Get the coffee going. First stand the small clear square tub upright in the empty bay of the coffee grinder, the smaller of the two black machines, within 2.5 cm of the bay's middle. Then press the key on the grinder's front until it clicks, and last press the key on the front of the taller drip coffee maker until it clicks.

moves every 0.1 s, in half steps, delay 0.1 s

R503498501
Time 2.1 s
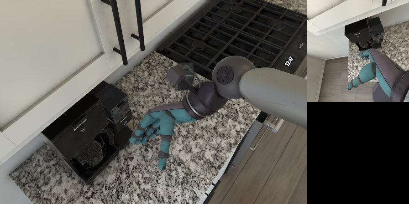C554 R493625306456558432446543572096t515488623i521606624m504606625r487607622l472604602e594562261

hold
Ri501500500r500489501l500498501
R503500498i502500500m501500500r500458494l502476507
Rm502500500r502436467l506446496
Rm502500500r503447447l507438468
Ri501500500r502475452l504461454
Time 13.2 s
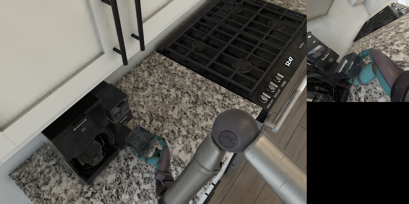C554 R485713351426526562564500577074t514504625i524592626m506593625r490543556l478542551e543626317

Rt504546492
hold
R504498503
hold
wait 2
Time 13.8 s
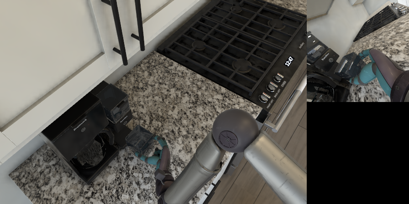C554 R485713351426526562564500577074t514504625i524592626m506593625r490543556l478542551e543626317

R490500515501502502500
R475500530
R462500542501504502500
R454498544
R451498543
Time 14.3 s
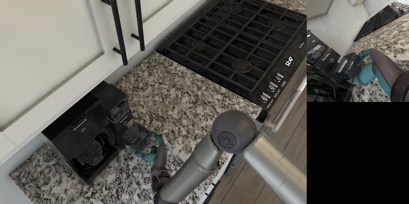C554 R481713356426525563565500576074t514504625i524592626m506593625r490543556l478542551e543627317

R449498544
R449498544t505546492i498478500
R450498542
R461502533
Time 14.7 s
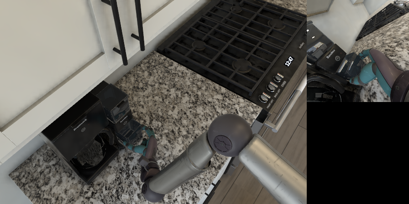C554 R472713364427525563565500576074t514504625i523592626m506593625r490543556l478542551e541631317

R474506524
hold
R496502505
hold
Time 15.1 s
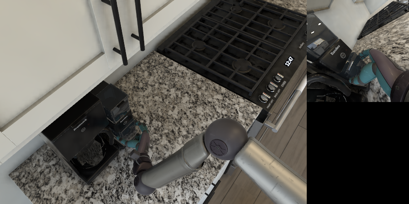C554 R466714369427525563565500576074t515504625i523592626m505593625r490543556l478542551e540635316

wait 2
Rt501524499i499489501m500489500
Rt499500500i499500500m500499500
Rt500498500i500502500m500502500
Rt500496500i500504500m500504500
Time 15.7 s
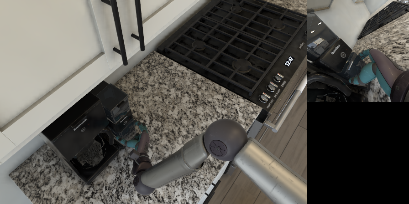C554 R466714369427525563565500576076t516503625i523593626m506593625r490543556l478542551e539635316

Rt500495500i500506500m500507500r500499502l500499501
Rt499493500i500506500r500497503l500500503
Rt500495500i501502500m500503500r500498506l500499504
Rr500499504
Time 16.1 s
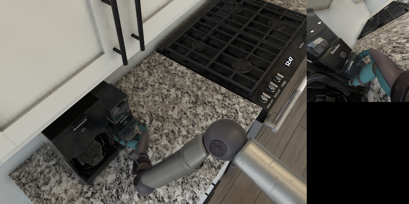C554 R466714369427525563565500576089t515496625i523600626m506600625r490542558l478541552e539635316

R510496494r500500503l501498505
R524494482r500500502l501498503
R540492469r500500502l501499503
R550490458498498501500r500500502l500500502
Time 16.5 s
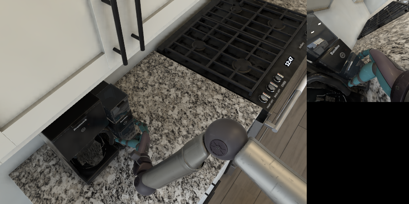C554 R467714368427525563565500576091t515494625i524599626m506600625r490540562l479539558e540634316

R544478448498494501500r500500502
R528462436500486500500r500500502l500500501
R507446430500480500500
R489438431500478500500
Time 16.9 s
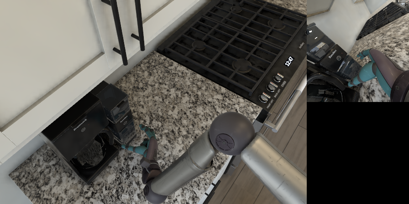C554 R474711359424525560562500578091t515494625i524599626m506600625r490540565l478539559e542627316

R483442441500478500500
R484454454500482500500
R491468471500488500500
R496482484
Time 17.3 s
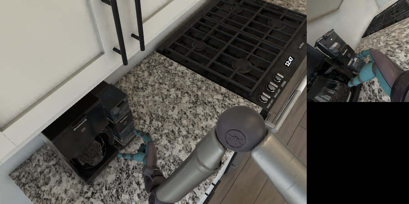C554 R471701348417526550552500585091t515494625i524599626m506600625r490540565l479539560e544617313

hold
hold
hold
Ri500501499
Rt515510502i500506498m500503500r500500502
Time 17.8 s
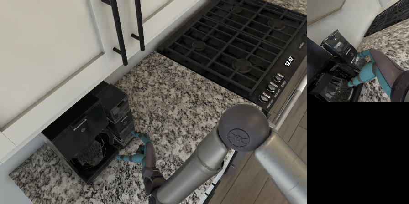C554 R470699346416526548550500587091t515494625i524599626m506600625r490540565l479539560e544615313

Rt545535495i501520491m500514498r499499516l500499506
Rt558564478i502531483m499534492r496525548l497508530
Rt541582459i502536475m499545481r492577548l487542544
Rt502578454m499537480r493599519l481574526
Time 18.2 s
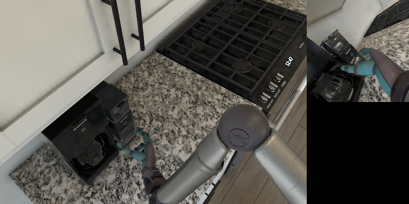C554 R470699346416526548550500587072t568537615i525624614m505624622r489547599l480540578e544615313

Rt484552467i501513488m499516488r496578489l482574498
Rt480526484i500503497m499507493r500534482l493541487
Rt490506499i501496504m500494505r500510491l499516488
Rt493494510i502488511m500449522r501480512l501496503
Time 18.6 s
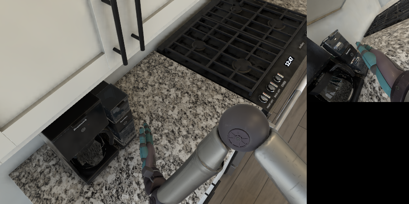C554 R470699346416526548550500587030t560602574i526642599m504651605r483639604l459616591e544615313

Rt489485516i502478518m501400502r504424511l507458514
Rt481480516i502479515m501401460r507399474l516423494
Rt479484511i501479512m500439441r506424446l516428462
Rt485490504i500489506m500483458r503470444l517462453
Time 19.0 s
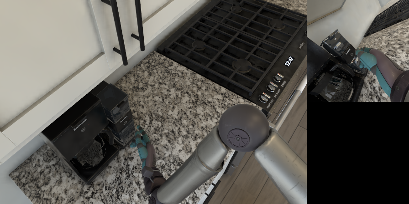C554 R470699346416526548550500587000t544586592i529620617m505545594r489549601l464555598e544615313

Rt493496500i500493503
Rt498497500m500500493r500501491
R501498502m500501495l500500497
R490498510
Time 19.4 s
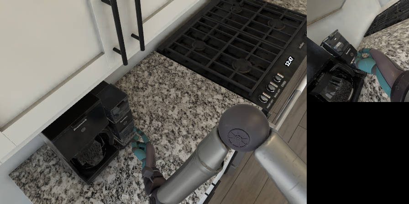C554 R470699346416526548550500587000t533580594i529610621m505539566r490538559l478536558e544615313

R477500520m500501499l500500498
R469500527
R465498528501498497500l500501499
R467498527l500501499
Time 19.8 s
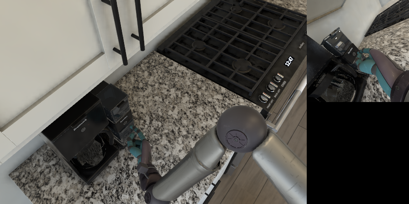C554 R466699349416526548550500587000t533578595i529610621m505540564r490538559l478536556e544616313

R472498525500500500500
R493498508
R516498491
R529498479
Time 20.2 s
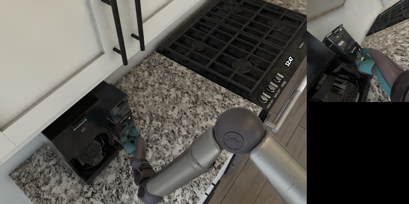C554 R462699352416526548550500587000t533578595i529610621m505540564r490538559l478537555e543618313

R535498473
R528498480
R515498489
hold
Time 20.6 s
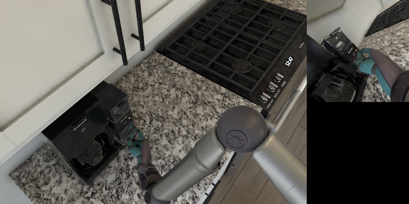C554 R467699348416526548550500587000t533578595i529610621m505540564r490538559l478537555e544616313

hold
hold
hold
hold
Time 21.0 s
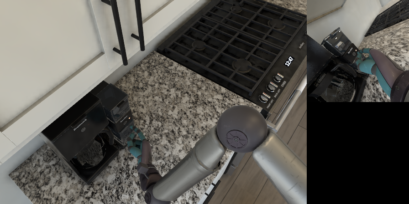C554 R467699348416526548550500587000t533578595i529610621m505540564r490538559l478537555e544616313

hold
hold
hold
hold
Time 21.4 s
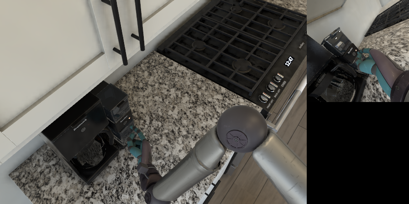C554 R467699348416526548550500587000t533578595i529610621m505540564r490538559l478537555e544616313

hold
hold
R498484485
R493466467
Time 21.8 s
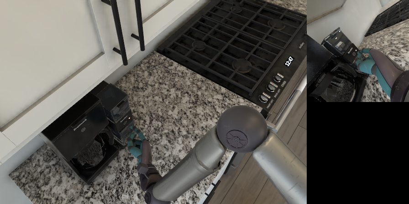C554 R467699348416526548550500587000t533578595i529610621m505540564r490538559l478537555e544616313

R484444447
R478428432
R471416424
R465410421
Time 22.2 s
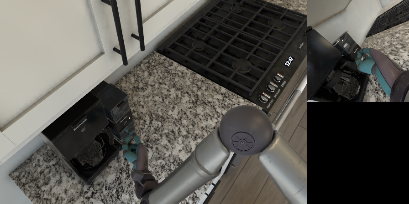C554 R463689339416526548550500587000t533578595i529610621m505540564r490538559l478537555e543610309

R458408425e500460463
R453408428
R445408434
R440412442
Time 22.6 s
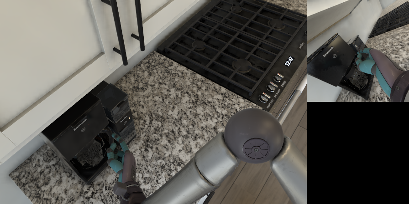C554 R455674326416526548550500587000t533578595i529610621m505540564r490538559l478537555e543603302

R438426463
R444446486
R452470508
R460486522
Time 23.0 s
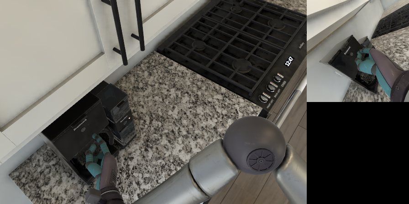C554 R444662320416526548550500587000t533578595i529610621m505540564r490538559l478537555e541600296

R465496528
R472498525
R493498508
R516498491
